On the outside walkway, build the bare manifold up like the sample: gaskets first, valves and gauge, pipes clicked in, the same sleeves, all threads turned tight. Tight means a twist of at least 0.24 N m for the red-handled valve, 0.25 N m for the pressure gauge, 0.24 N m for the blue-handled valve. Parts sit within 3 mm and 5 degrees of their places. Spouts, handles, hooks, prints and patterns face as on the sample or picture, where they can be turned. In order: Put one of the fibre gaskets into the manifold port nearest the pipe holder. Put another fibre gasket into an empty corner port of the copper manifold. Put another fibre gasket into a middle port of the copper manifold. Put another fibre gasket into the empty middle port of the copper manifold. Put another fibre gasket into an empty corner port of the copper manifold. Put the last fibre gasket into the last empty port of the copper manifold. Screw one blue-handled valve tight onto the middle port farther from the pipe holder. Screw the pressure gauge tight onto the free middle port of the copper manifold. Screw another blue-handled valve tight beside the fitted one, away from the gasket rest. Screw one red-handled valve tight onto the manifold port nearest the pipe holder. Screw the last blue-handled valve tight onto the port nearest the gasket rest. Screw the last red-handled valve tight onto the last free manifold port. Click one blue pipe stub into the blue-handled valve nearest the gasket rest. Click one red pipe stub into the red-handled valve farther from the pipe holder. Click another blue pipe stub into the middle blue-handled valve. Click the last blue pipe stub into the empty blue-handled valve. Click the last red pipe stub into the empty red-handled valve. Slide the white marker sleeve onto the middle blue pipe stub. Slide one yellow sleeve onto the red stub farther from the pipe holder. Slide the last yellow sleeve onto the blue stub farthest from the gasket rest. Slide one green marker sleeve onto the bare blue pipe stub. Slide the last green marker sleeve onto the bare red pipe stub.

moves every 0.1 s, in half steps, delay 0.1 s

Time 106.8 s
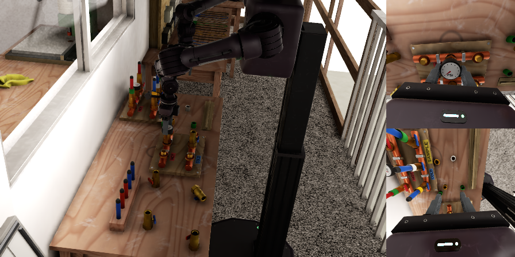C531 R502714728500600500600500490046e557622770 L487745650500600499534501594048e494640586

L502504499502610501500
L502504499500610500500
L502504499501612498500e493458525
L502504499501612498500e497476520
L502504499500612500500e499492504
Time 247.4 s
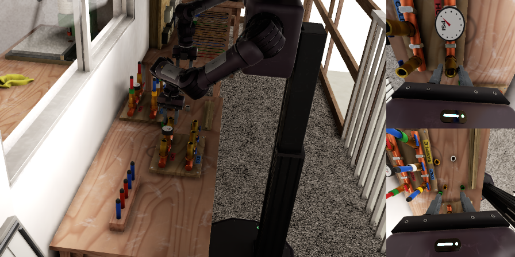C531 R502714729500600500600500490046e557622770 L489748672500600500402500519037e511666603

L502500499
hold
hold
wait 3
L501500498500548500500
L501500498500598500500
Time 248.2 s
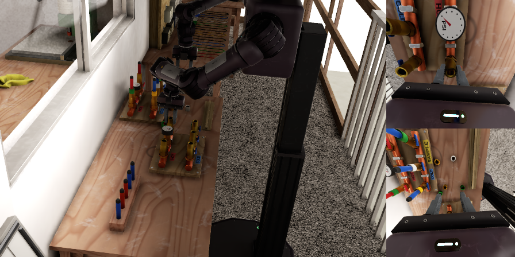C531 R502714729500600500600500490046e557622770 L490748672500600500402500519025e511666603

L501500498500616500500
L501500498500616500500
L501500498500616500500
L501500498500616500500
L501500498500616500500
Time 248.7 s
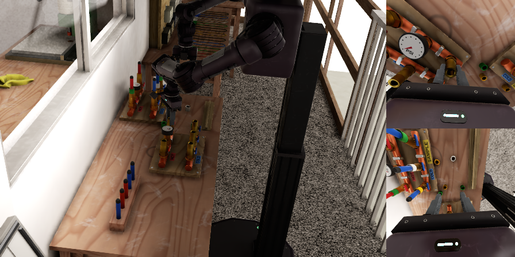C531 R502714729500600500600500490046e557622770 L490748672500600500465500594025e506660603

L501500498500616500500
L501500498500616500500
L502500499500616500500
L502500499500616500500
L502500499500616500500
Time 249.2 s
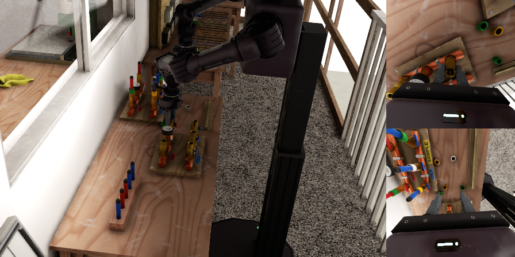C531 R502714729500600500600500490046e557622770 L490748672500600500567500574025e502652605

L502500499500616500500
L501500498500618500500
L501500498500616500500
L501500498500616500500
L502500499500616500500
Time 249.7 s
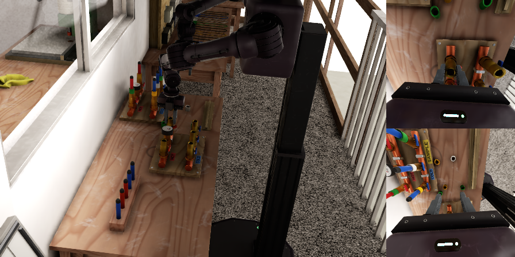C531 R502714729500600500600500490046e557622770 L490748672500600500596500474025e499643609

L502500499500616500500
L502500499500616500500
L501500498500608500512
L501500498500568500500
hold
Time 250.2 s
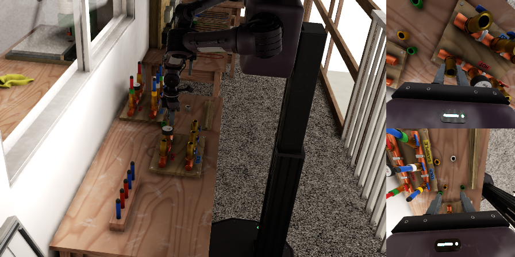C531 R502714729500600500600500490046e557622770 L489748672500600500523500403025e498633614

hold
L501500498499492502500
L502500499500452500500
L502500499500408500500
L501500496500386500500
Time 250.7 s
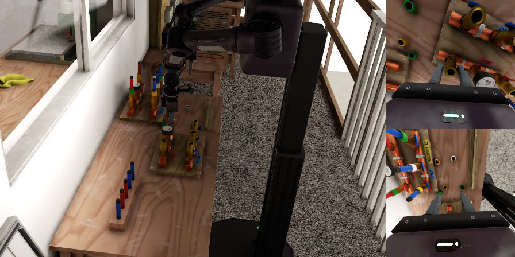C531 R502714729500600500600500490046e557622770 L489748673500600500527500404037e498633614

L503500497500384500500
L501500498500384500500
L502500499499384502500
L502500499499384502500
L501502496500384500500
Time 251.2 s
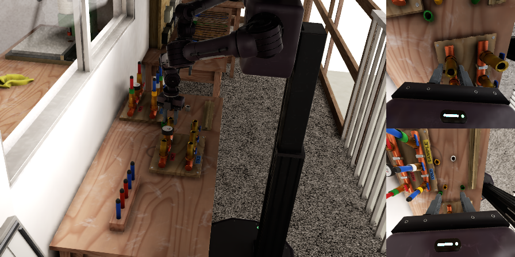C531 R502714729500600500600500490046e557622770 L489748673500600500598500479037e499643609

L501502496500384500500
L502500499500384500500
L502500499500384500500
L502500499500384500500
L502500499499384502500
